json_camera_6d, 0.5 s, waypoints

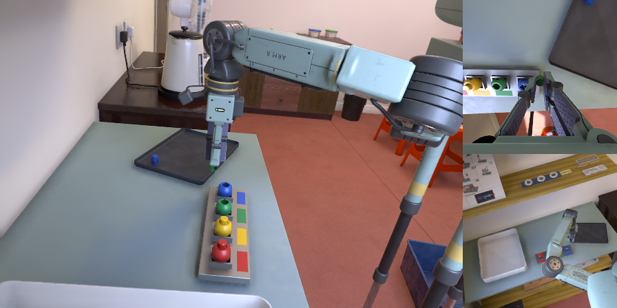R -35 4 776, -11 89 44, 0 -44 90, 13. Camera 440, 11 -89 -44
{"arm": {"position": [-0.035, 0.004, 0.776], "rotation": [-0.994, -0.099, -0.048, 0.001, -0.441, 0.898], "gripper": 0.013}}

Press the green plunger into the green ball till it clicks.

{"arm": {"position": [-0.017, 0.039, 0.709], "rotation": [-0.820, 0.163, -0.549, -0.561, -0.417, 0.715], "gripper": 0.000}}
